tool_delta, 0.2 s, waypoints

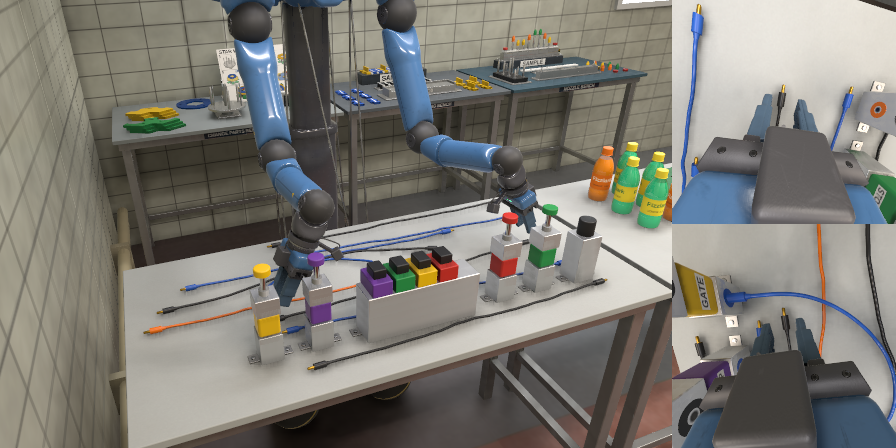R -140 700 986, -39 90 -18, -42 0 91, 34. L 508 701 1304, 39 91 16, 38 0 -93, 34. Base. Camera 1629, -1 47 88, 100 2 0

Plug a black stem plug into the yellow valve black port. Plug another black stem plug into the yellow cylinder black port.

R500500500500499500500 L500500500500500500500 B500500500
